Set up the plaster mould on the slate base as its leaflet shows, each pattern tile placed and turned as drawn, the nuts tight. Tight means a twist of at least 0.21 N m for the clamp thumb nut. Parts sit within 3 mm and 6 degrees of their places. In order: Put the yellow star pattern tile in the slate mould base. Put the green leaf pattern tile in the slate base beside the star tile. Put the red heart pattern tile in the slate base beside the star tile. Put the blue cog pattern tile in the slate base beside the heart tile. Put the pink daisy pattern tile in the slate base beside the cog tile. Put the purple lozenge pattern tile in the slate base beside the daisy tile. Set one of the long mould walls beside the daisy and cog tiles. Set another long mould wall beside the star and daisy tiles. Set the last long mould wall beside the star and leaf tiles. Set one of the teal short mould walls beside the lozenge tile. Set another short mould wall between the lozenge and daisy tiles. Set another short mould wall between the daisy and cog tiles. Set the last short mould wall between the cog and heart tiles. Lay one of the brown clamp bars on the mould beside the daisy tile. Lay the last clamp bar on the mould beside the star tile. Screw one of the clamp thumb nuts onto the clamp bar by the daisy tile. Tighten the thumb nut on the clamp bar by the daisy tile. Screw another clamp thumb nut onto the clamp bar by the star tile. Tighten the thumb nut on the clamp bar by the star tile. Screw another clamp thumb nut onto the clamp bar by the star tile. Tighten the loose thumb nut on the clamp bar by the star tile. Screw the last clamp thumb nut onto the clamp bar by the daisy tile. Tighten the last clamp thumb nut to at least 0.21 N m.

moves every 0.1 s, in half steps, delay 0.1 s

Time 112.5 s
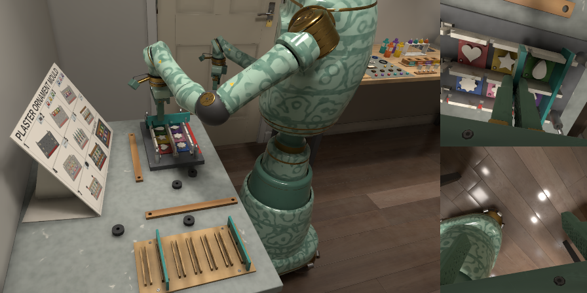C535 R508673623500600500515500599110e570631587 L457643491501600500470501596005e500597433

L498524509
L501514498
hold
hold
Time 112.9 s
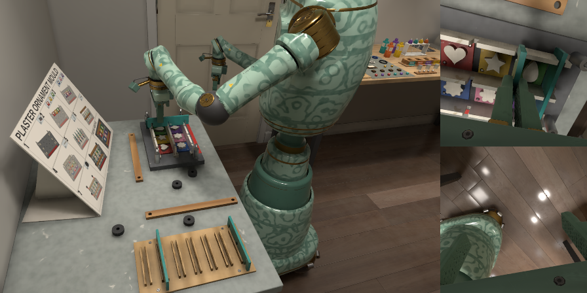C535 R508673623500600500515500599110e570631587 L456647494500600500471500596005e500600437

hold
L501502498
hold
L502504501
L502508501
